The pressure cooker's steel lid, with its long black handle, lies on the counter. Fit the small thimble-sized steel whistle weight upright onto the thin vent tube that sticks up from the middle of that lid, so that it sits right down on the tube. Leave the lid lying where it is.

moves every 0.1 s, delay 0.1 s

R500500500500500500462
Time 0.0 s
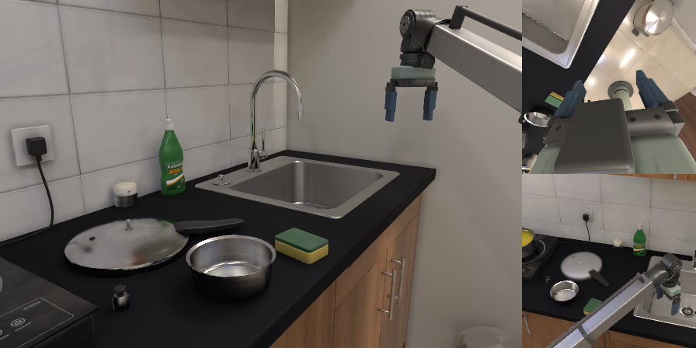C515 R590530500500600500599500517094e595482477

R495502496
R487504490
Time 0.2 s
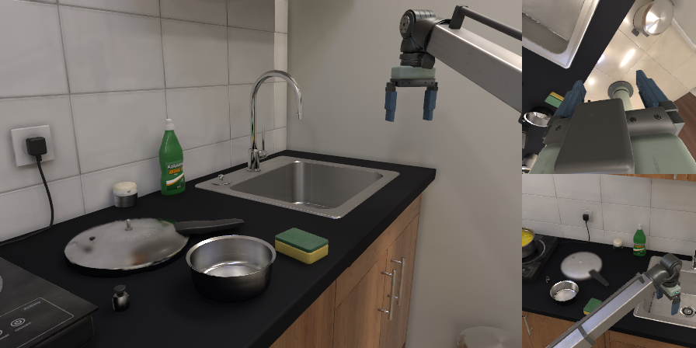C515 R590530500500600500599500517094e595482477

R475506481
R465508473
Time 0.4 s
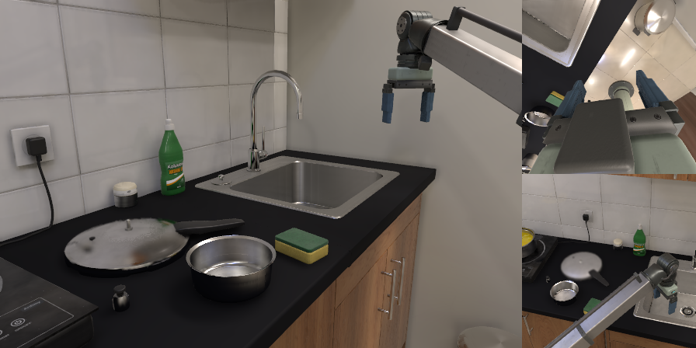C515 R584531496500600500599500516094e590483473

R459510468
R457511466
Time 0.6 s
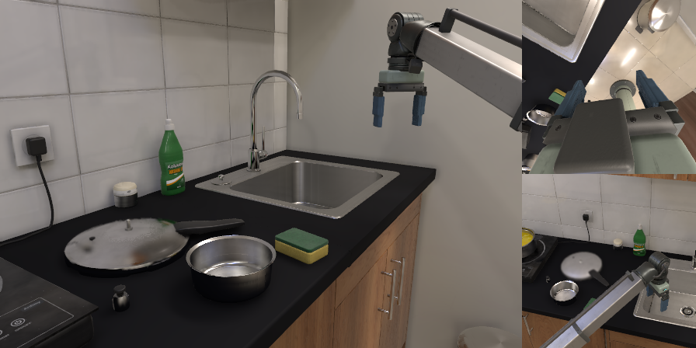C515 R578533491500600500599500517094e586484470

R456510466
R455510466
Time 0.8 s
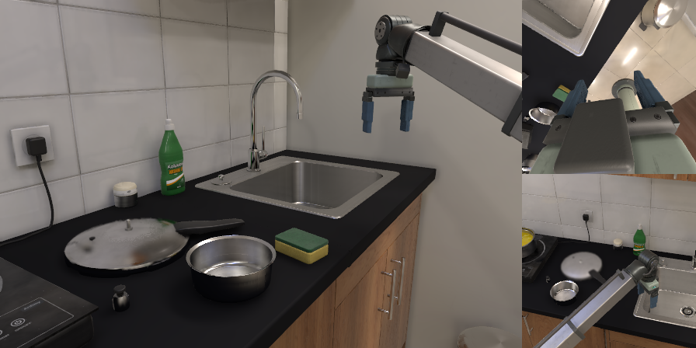C515 R568535484500600500599500517082e578486463

R455509466
R456509466
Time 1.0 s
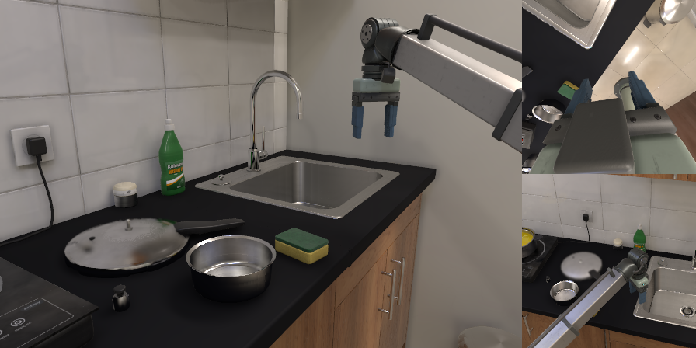C515 R559537476500600500599500517064e569488456

R456508466
R457508467
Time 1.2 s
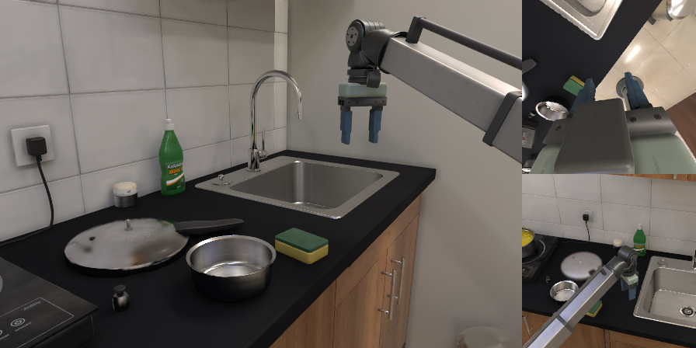C515 R549539469500600500599500516056e561490449

R457508466
R455509465
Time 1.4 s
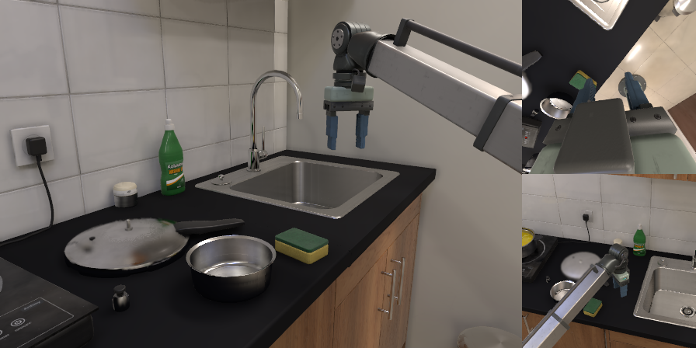C515 R540541462500600500599500517056e553492443

R455508466
R455508466
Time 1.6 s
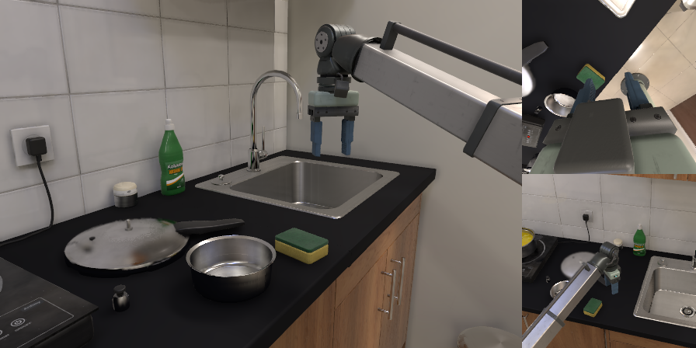C515 R528543453500600500599500516056e540494433

R455508465
R455509465
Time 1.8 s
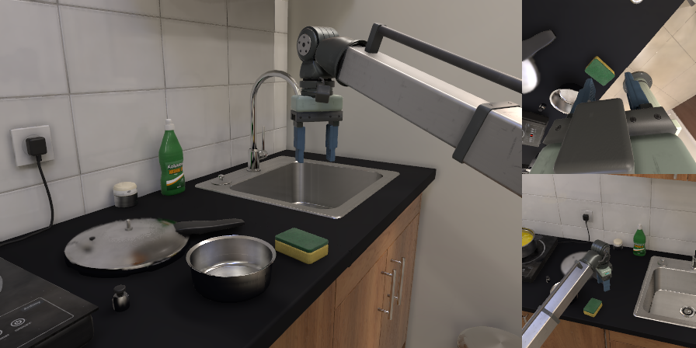C515 R518545446500600500599500517056e532496426

R455509466
R456509466
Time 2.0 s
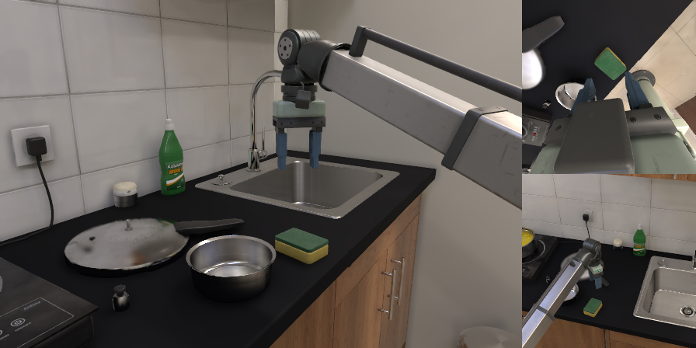C515 R511546440500600500599500516056e527497423

R456508466
R455509465
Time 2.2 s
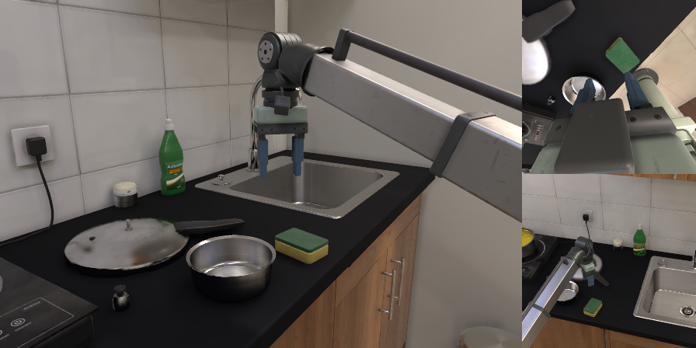C515 R499549431500600500599500517056e514499413

R456509466
R456509466
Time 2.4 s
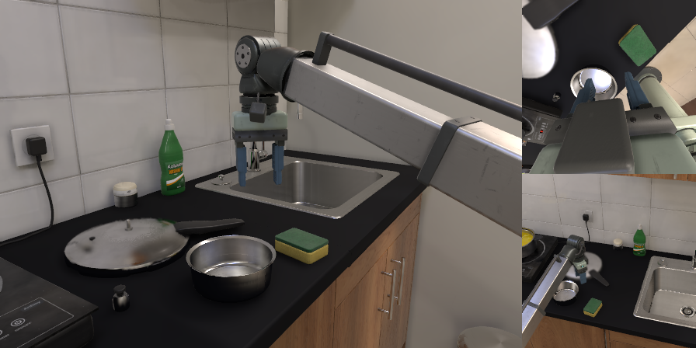C515 R489551424500600500599500516056e506501407

R457509467
R455510466
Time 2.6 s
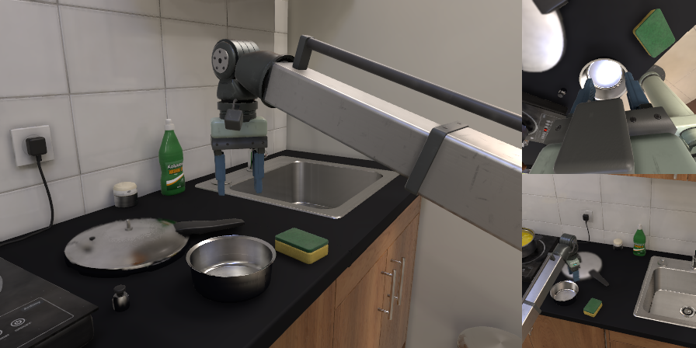C515 R483552419500600500599500517056e502502404

R456511466
R456512466
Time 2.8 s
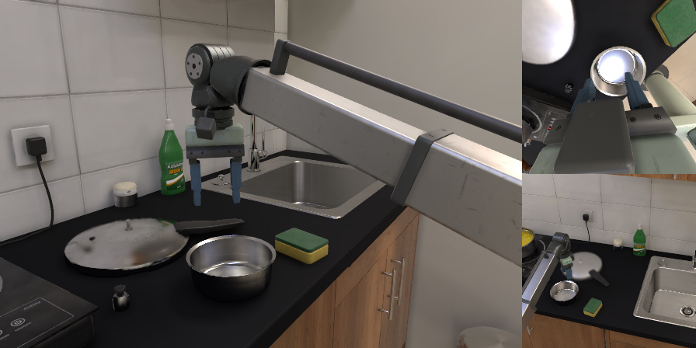C515 R471555410500600500599500517056e489505394

R456513466
R457513467
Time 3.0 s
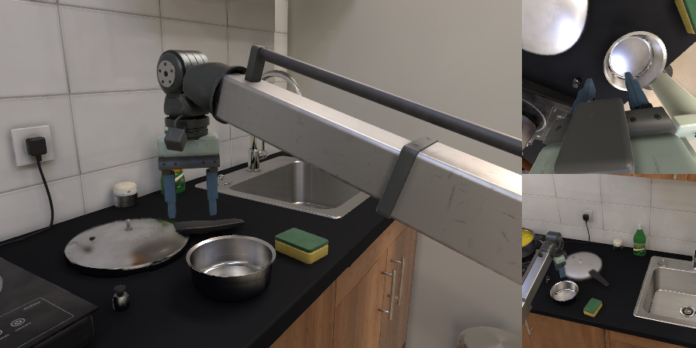C515 R464557404500600500599500517056e485506391

R457516467
R458518467
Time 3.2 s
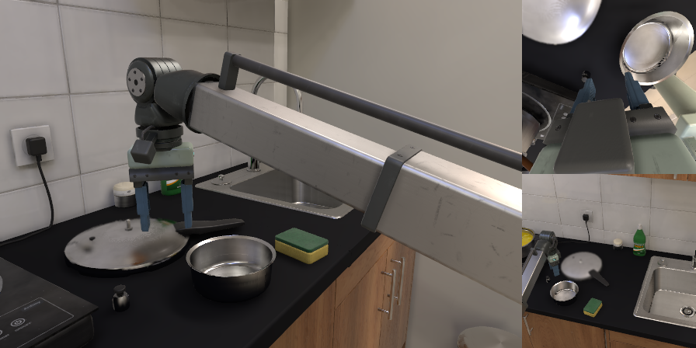C515 R454560397500600500599500517056e476508385

R461521470
R467522475
